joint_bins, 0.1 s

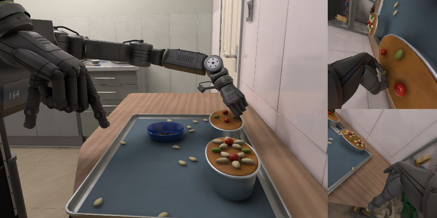R joints 117 88 -96 132 82 -75 39, 418 -309 1166, 0 0 -100, 99 13 0, 61, tips 12 -11 103, 13 89 104, 5 36 62, -8 33 55, -18 33 50. L joints 79 42 -87 57 118 -47 -90, 687 265 992, 46 8 -88, -17 99 0, 3, tips 14 -27 90, 15 -48 92, 5 -36 56, -8 -35 50, -18 -34 46. Torso joints 785. Base. Camera 607 -600 1273, -19 94 -28, 98 19 -2

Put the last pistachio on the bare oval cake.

128 128 128 128 128 128 128 192 128 128 128 128 128 128 128 128 128 128 128 128 128 128 128 128 128 128 129 128 128 128 19 128 129 128 128 127 128 128 128 128 128 128 128 128 128 128 128 128 128 128
